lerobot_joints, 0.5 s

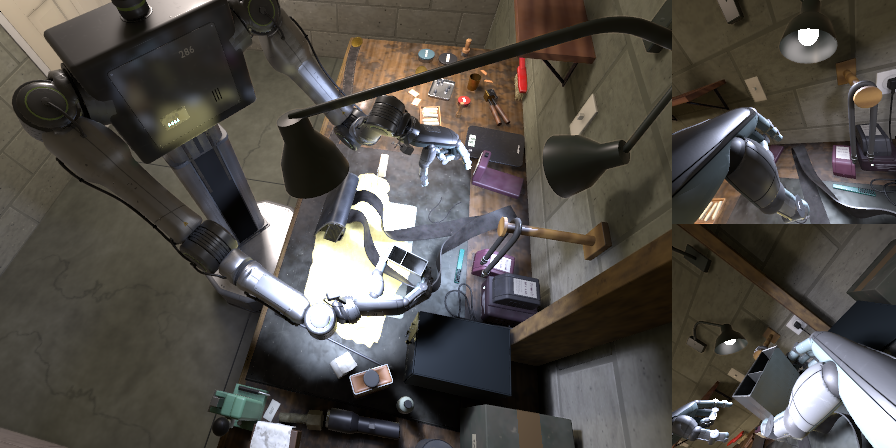R joints 51 -5 40 95 -54 -3, 773 156 1096, -31 95 0, 95 31 0, 80, tips 18 3 148, 25 101 149, 5 101 149, -15 101 145, -33 100 130. L joints 29 21 119 -20 -111 60, 663 416 1121, 36 6 -93, -43 -88 -22, 70, tips 18 4 148, 17 -116 149, 8 -52 88, -12 -48 78, -26 -47 70. Torso joints 862. Camera 937 -168 1886, -40 30 -87, 66 75 -5
{"right_j1.pos": 51.0, "right_j2.pos": -4.7, "right_j3.pos": 39.8, "right_j4.pos": 94.8, "right_j5.pos": -54.3, "right_j6.pos": -3.3, "right_grip.pos": 70, "right_thumb_x.pos": 18.0, "right_thumb_y.pos": 3.1, "right_thumb_z.pos": 148.4, "right_index_x.pos": 25.0, "right_index_y.pos": 101.2, "right_index_z.pos": 149.0, "right_middle_x.pos": 4.7, "right_middle_y.pos": 101.4, "right_middle_z.pos": 149.0, "right_ring_x.pos": -14.9, "right_ring_y.pos": 101.2, "right_ring_z.pos": 144.8, "right_little_x.pos": -32.9, "right_little_y.pos": 99.8, "right_little_z.pos": 130.0, "left_j1.pos": 29.2, "left_j2.pos": 20.5, "left_j3.pos": 119.3, "left_j4.pos": -19.7, "left_j5.pos": -111.5, "left_j6.pos": 59.6, "left_grip.pos": 61, "left_thumb_x.pos": 18.1, "left_thumb_y.pos": 3.9, "left_thumb_z.pos": 147.9, "left_index_x.pos": 17.4, "left_index_y.pos": -116.3, "left_index_z.pos": 149.1, "left_middle_x.pos": 7.5, "left_middle_y.pos": -51.9, "left_middle_z.pos": 87.9, "left_ring_x.pos": -11.6, "left_ring_y.pos": -47.9, "left_ring_z.pos": 78.4, "left_little_x.pos": -25.6, "left_little_y.pos": -46.7, "left_little_z.pos": 70.5, "t1.pos": 861.7}

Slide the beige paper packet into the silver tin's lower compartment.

{"right_j1.pos": 51.0, "right_j2.pos": -4.7, "right_j3.pos": 39.7, "right_j4.pos": 94.9, "right_j5.pos": -54.3, "right_j6.pos": -3.3, "right_grip.pos": 58, "right_thumb_x.pos": 17.6, "right_thumb_y.pos": 24.1, "right_thumb_z.pos": 148.4, "right_index_x.pos": 25.0, "right_index_y.pos": 91.1, "right_index_z.pos": 148.5, "right_middle_x.pos": 4.9, "right_middle_y.pos": 95.7, "right_middle_z.pos": 148.3, "right_ring_x.pos": -14.8, "right_ring_y.pos": 97.9, "right_ring_z.pos": 144.7, "right_little_x.pos": -33.0, "right_little_y.pos": 100.5, "right_little_z.pos": 130.0, "left_j1.pos": 12.4, "left_j2.pos": 16.1, "left_j3.pos": 126.3, "left_j4.pos": -36.2, "left_j5.pos": -108.0, "left_j6.pos": 78.6, "left_grip.pos": 62, "left_thumb_x.pos": 18.2, "left_thumb_y.pos": 4.8, "left_thumb_z.pos": 147.9, "left_index_x.pos": 17.4, "left_index_y.pos": -117.0, "left_index_z.pos": 148.3, "left_middle_x.pos": 7.5, "left_middle_y.pos": -51.8, "left_middle_z.pos": 87.2, "left_ring_x.pos": -11.6, "left_ring_y.pos": -48.0, "left_ring_z.pos": 78.6, "left_little_x.pos": -25.5, "left_little_y.pos": -46.5, "left_little_z.pos": 70.1, "t1.pos": 861.7}
